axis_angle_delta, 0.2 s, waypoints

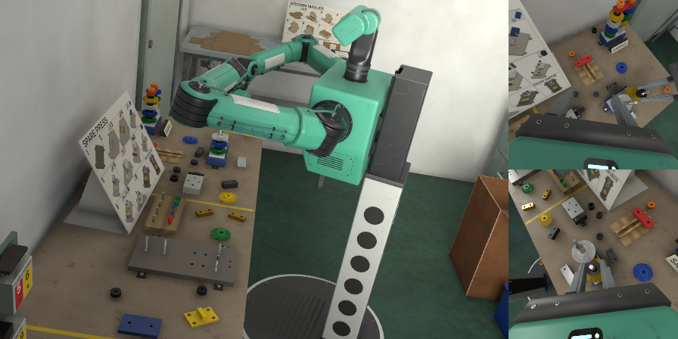R 492 -64 949, 7 58 -81, 99 -12 -1, 25. L 513 100 1034, 52 -23 -82, -41 -91 0, 73. Base. Camera -196 1773 1771, 25 -85 -46, -92 -35 15

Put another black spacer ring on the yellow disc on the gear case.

right position: 0.0 0.1 -2.5; rotation: -0.12 -0.93 -0.36 0.1; gripper: 0.0
left position: 0.0 0.0 0.0
base: 0.0 0.0 0.0
